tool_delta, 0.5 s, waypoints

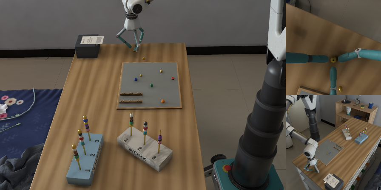R -79 930 1410, 0 100 0, 99 0 -17, 23, tips 0 -18 167, 16 9 168, -15 9 167. Base. Camera 1729, -2 66 75, 100 4 0

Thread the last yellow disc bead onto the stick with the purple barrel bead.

R498502521500500500499i500500500m499500500 B500500500
